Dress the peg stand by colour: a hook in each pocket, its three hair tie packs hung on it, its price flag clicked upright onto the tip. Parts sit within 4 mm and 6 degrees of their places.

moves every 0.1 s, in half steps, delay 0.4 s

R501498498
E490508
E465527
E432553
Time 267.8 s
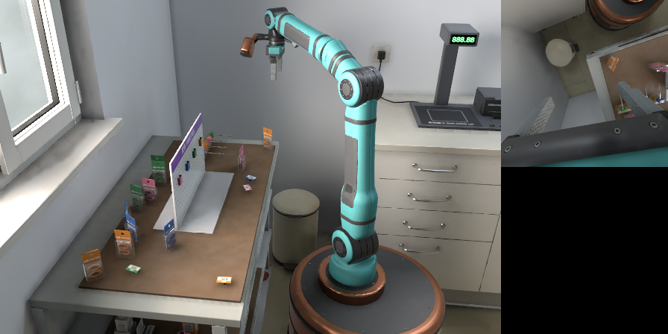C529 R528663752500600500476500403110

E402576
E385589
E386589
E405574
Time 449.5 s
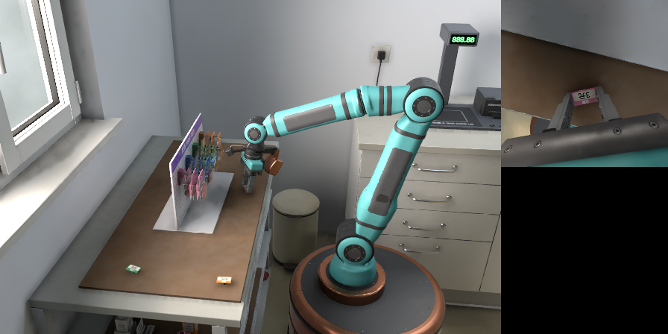C529 R496734638483598494469500595039

R486428467509448539500
R482442460516436550500
R480454456521432554500
R480462451528430556500
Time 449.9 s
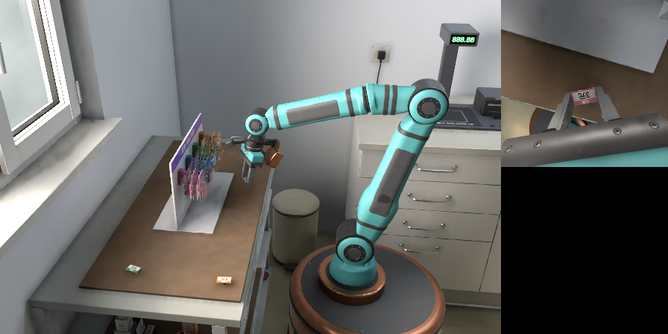C529 R495723637480598494464498593039

R480466448533432557500
R479468447536434557500
R480470446539436558500
R478472444543440558500
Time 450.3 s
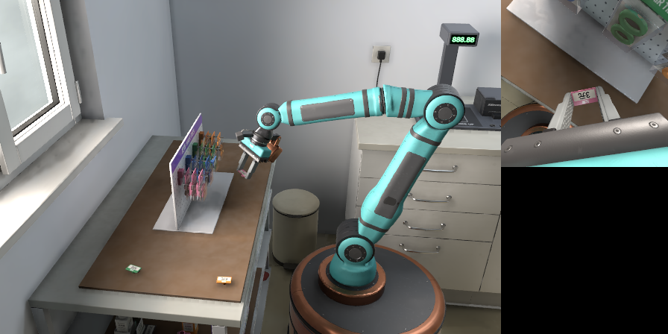C529 R492714631456589491436476573039

R479474443547444559500
R478474444551450558500
R479474444553456557500
R480476448550464551500
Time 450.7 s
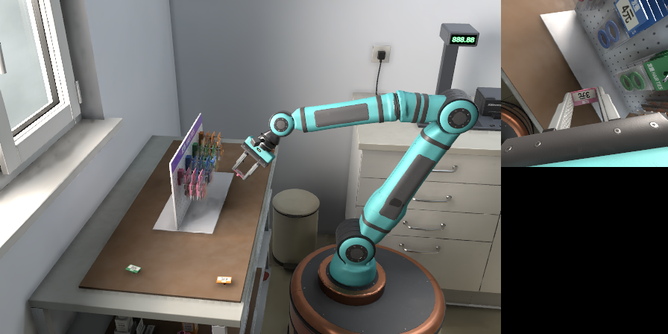C529 R488709621433573487428440536039

R483478454546470545500
R484478456545476540500
R484476455550480540500
R485476451557482541500
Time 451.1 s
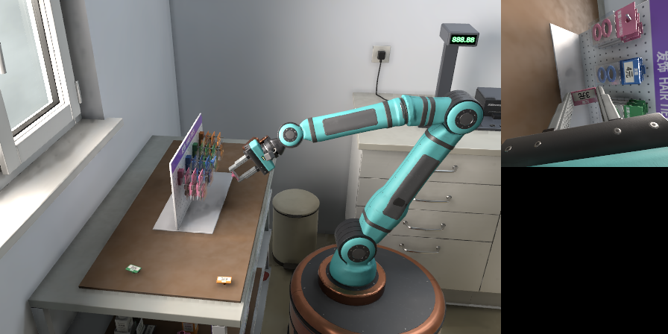C529 R485704612416552483448415495039

R484476451558486538500
R487478454556490532500
R488480457555496526500
R488480460559500521500
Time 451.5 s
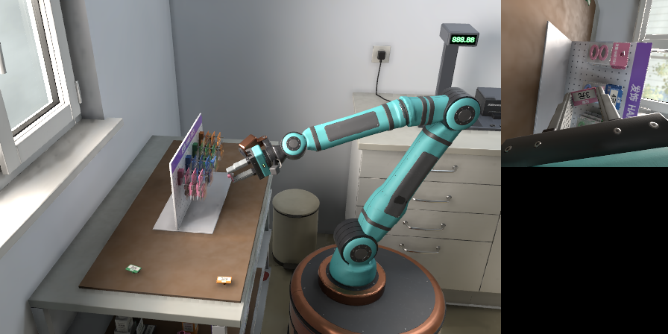C529 R482701606409538483469411467039

R489482461564504518500
R487480461568506514500
R486480459573508511500
R483478459577510508500
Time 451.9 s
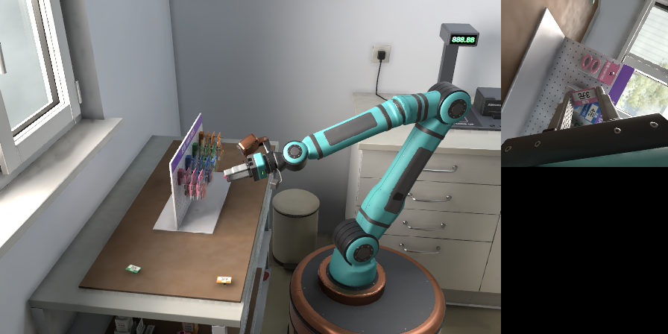C529 R479697598404524486490422438039

R483476461575510504500
R485478465564512503500
R487480471552510499500
R492484479538508500500
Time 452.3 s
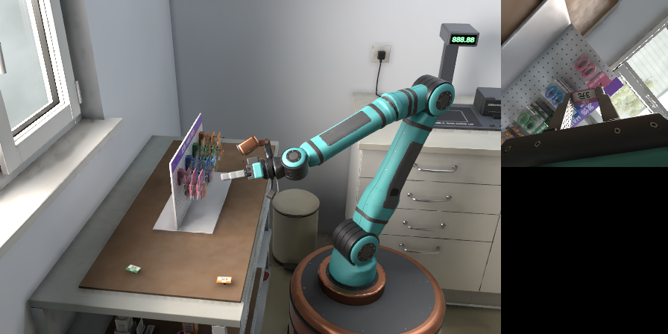C529 R476694591401517499493456410039

R494488487526506499500
hold
hold
R502496498502500500500
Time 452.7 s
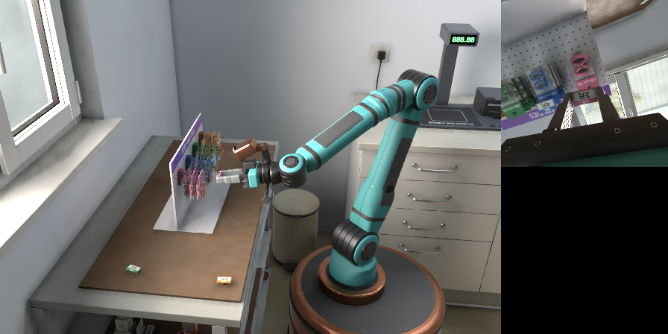C529 R474690585402514512487491401039

hold
hold
hold
R492498503
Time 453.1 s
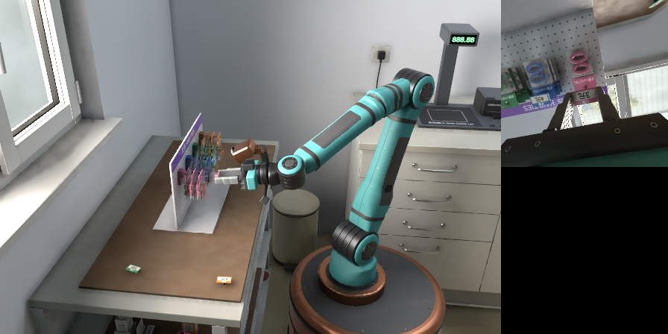C529 R473690584402514515485500401039

R483498505
R477498506
R478498503
R480496503
R482496503
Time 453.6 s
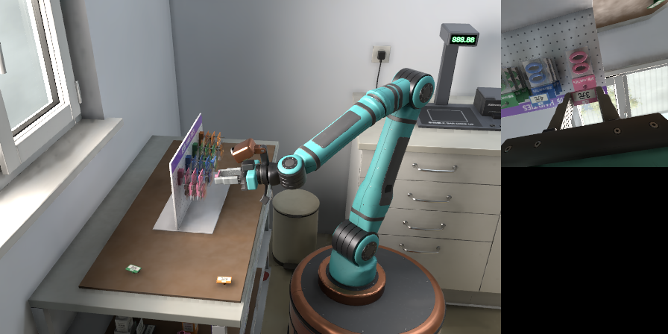C529 R473689584402514515485500401039

R482496503
R480496503
R480496503
R480498503
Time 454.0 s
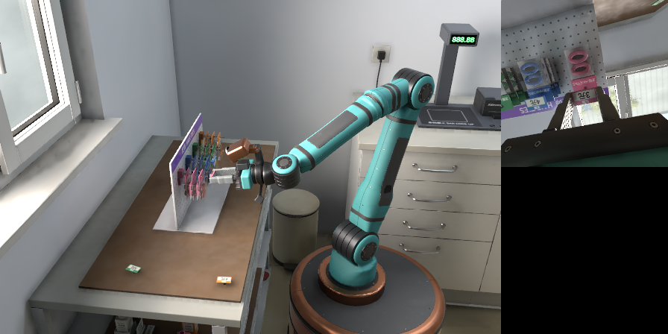C529 R468689585402514515485500401039

R488498502
hold
R496500501
R500500500
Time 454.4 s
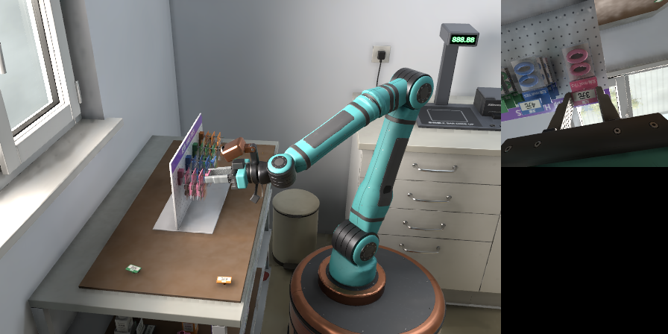C529 R465689586402514515485500401039

R504500499
R508500499
hold
hold
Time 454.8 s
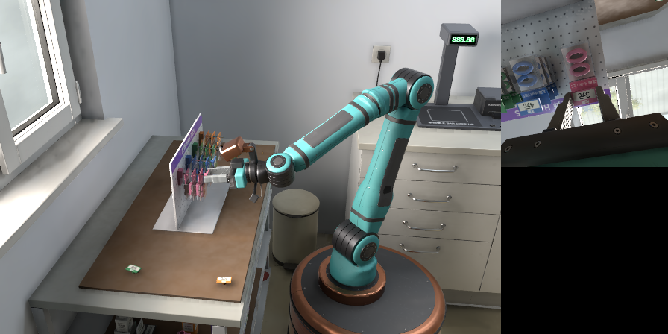C529 R465689586402514515485500401039

R506498499
hold
hold
R506498499500502500521
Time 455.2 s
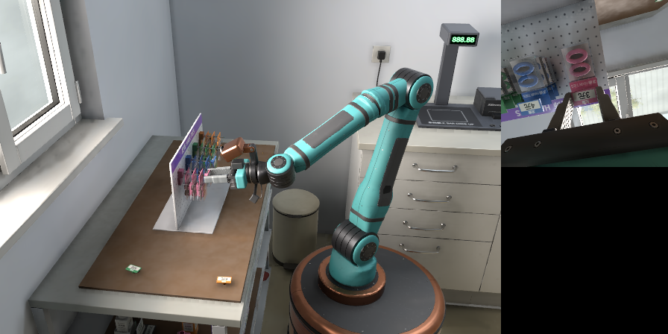C529 R465689586402514515485500401039

hold
hold
hold
hold
hold
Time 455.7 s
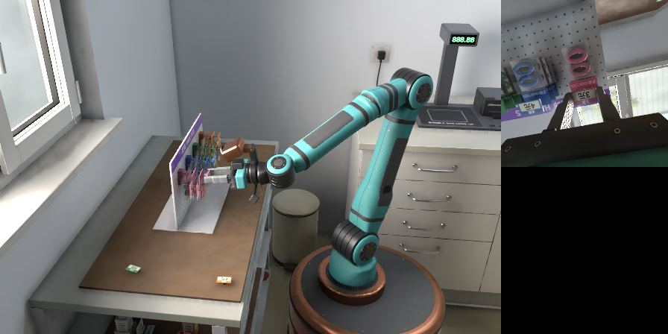C529 R465689586402514515485500401049

R518494497
R533494493498498500500
R550494482490492500500
R552500467478486500500
R541510447462474500500
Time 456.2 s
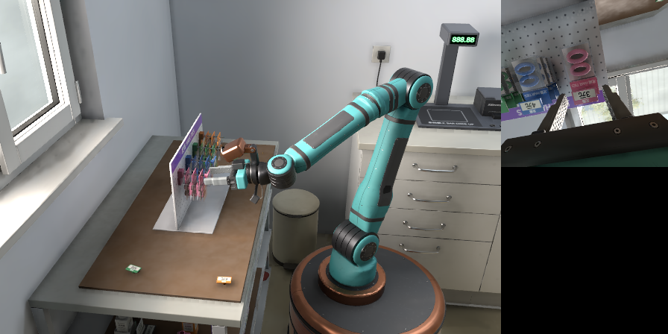C529 R465689585402514516484500401060

R525522428447464497500
R512528415439458489500
R507530410437456484500
R504532414445462477500
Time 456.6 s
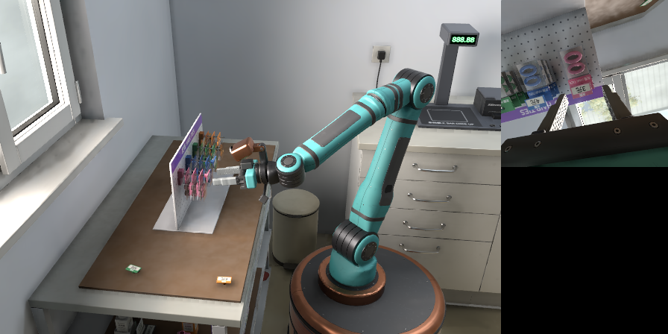C529 R473689582402515509489492401060

R503532422454466472500
R503528430461472471500
R503524446472480473500
R503518460480486478500
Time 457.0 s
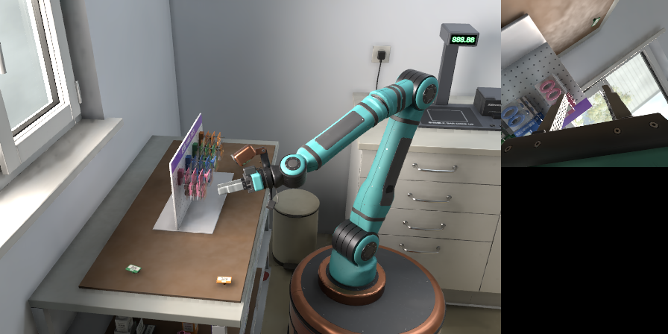C529 R475693568404518481510459409060

R504514468485490481500
R505510472487492481500
R505510472489492482500
R505510472489492482500
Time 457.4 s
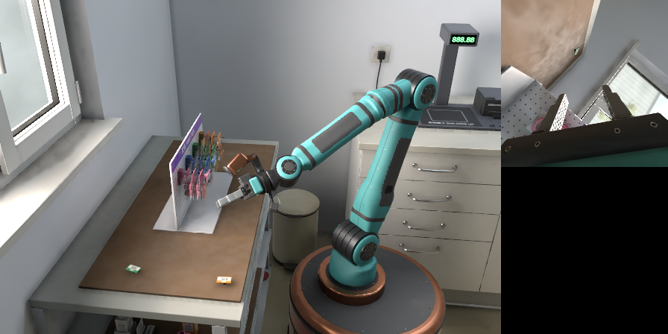C529 R475698558411526463515440421060

R506518460484492471500
R508530445480494453500
R510536437479496439500
R511538439483504435500
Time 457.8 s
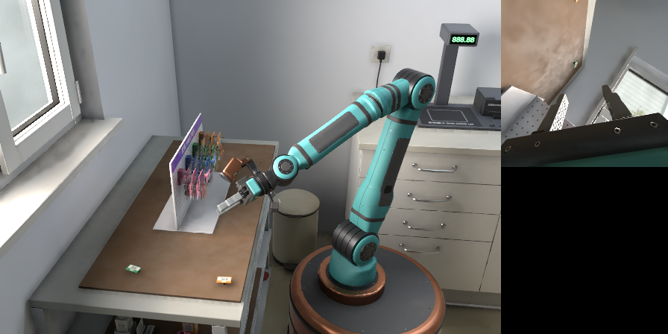C529 R475701552417533456511431428060

R510538446488510434500
R509534452493516436500
R511534451496524435500
R512534447499534428500
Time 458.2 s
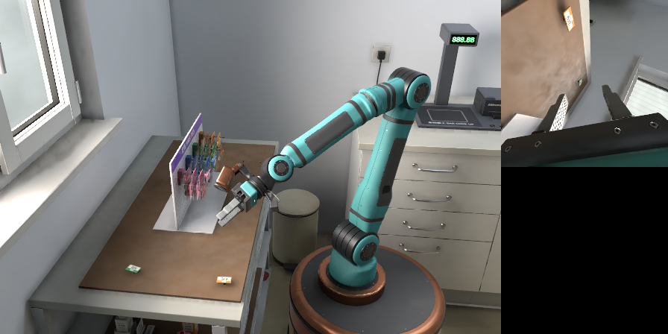C529 R476705543429547448495423436060

R511534444504544425500
R510534446509554426500
R510532446516562427500
R511530448520566433500
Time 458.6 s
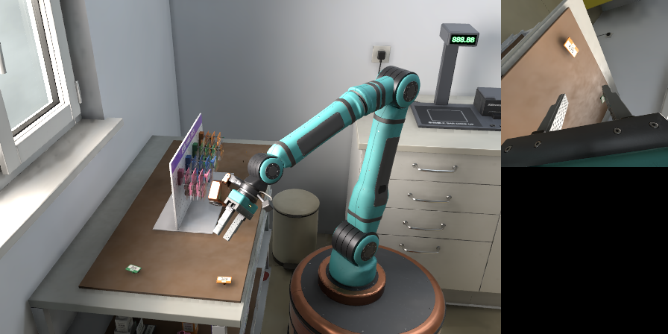C529 R478712535447569452460429442060

R510526450526570439500
R506522455528568447500
R506518460527562456500
R504514470524550466500
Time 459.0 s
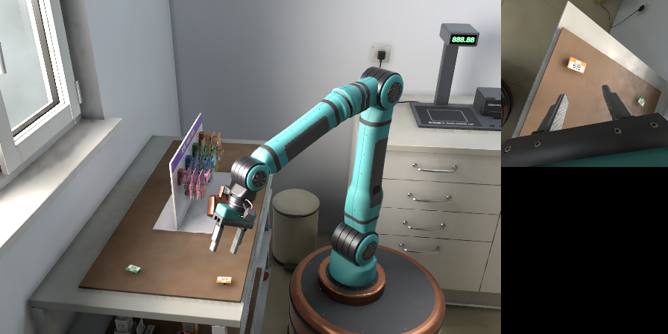C529 R479718525469590470419459459060

R505508478517536476500
R505504488511524485500
hold
hold
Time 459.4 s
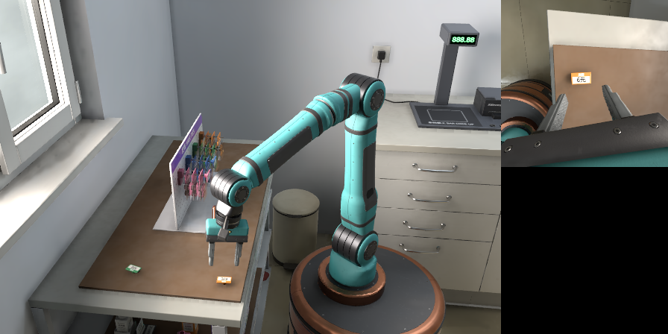C529 R480722518491599493401490492060

R502498500
hold
hold
R502498494500502500500
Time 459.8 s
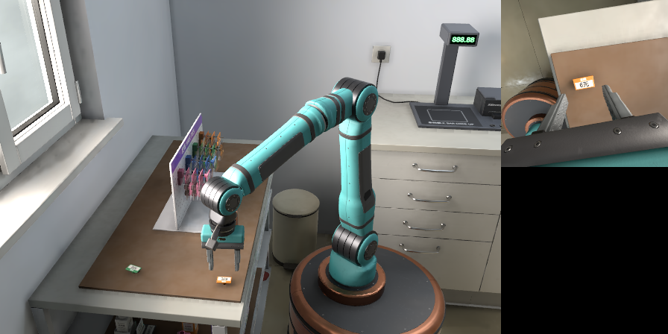C529 R480723516499600500400499505060

R501500488500504498500
R499512488
R499528492
R502542496
R502546500
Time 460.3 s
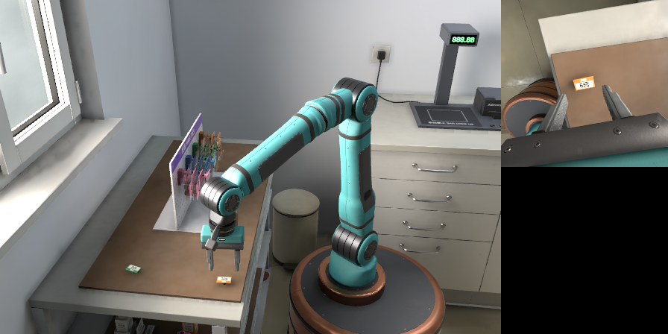C529 R480724515499600500400499505060

R504540502
R502528502
R502516502
hold
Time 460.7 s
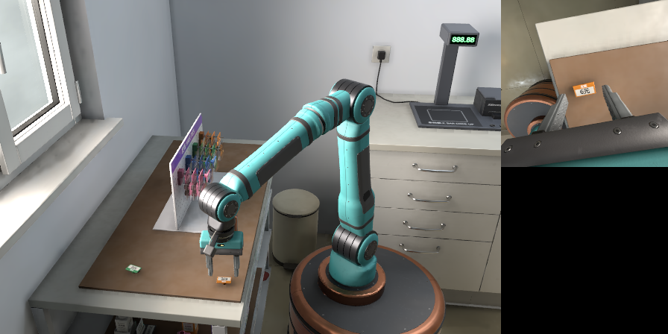C529 R480728513500600500400500507060

hold
hold
R502496502500500502460
R502498500500500502460
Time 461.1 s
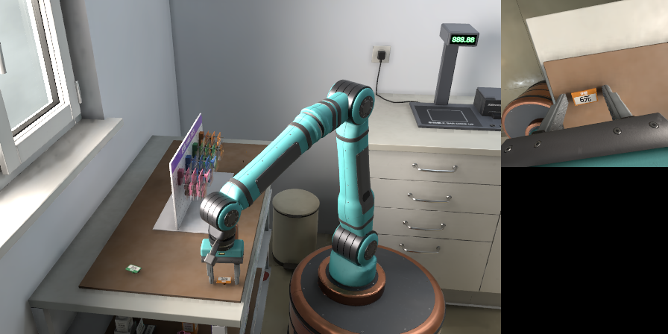C529 R480734513501600500400500507060

R502498500500500500460
R502498500500500500490
R502498502500500500490
R502496502500500500490
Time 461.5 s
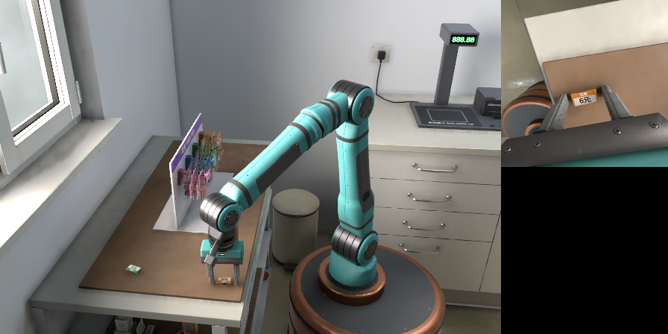C529 R480734513500600500400500507047

hold
hold
hold
hold
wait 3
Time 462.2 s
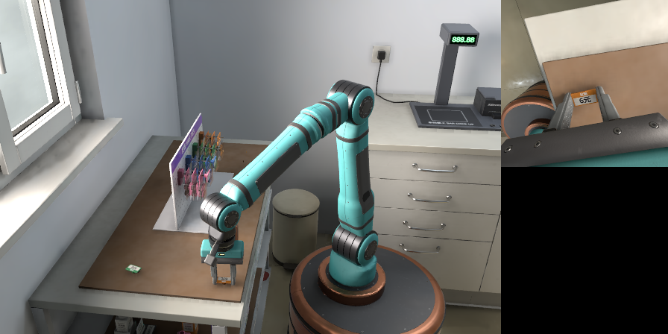C529 R480734513500600500400500507039

R502498502
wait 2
R502480502
R502460504
R503436510500492504500
R506422522501480508500
R505426542501456516500
R504440562503436524500
R505460578507420528500
R504472585512414530500
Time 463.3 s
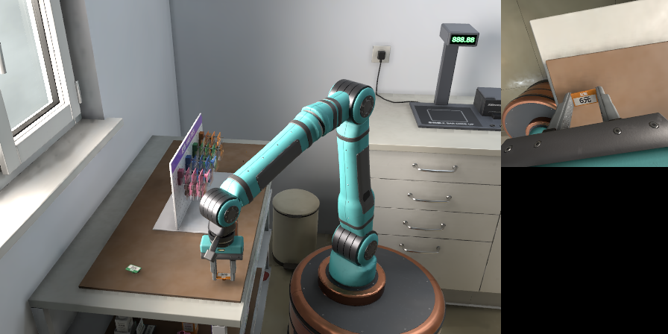C529 R480729514500600501400500506039

R504480590516412531500
R505484591520412530500
R503486595525412529500
R503486598527414527500
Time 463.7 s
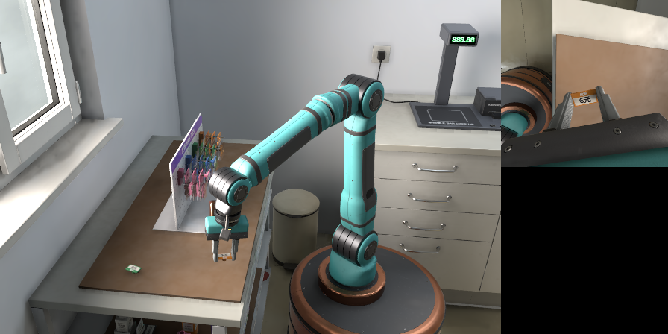C529 R480719523488599500404489474039

R503488601530416527500
R505486601534416528500
R503486602538418526500
R502486603541420526500
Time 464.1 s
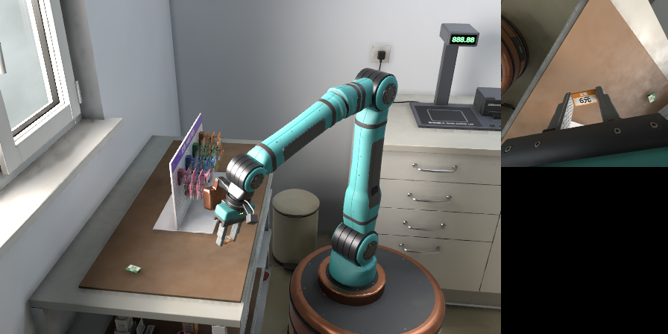C529 R481716538472596499433480428039

R499486602544422525500
R501484602548424526500
R501484600551426526500
R502484599553428526500
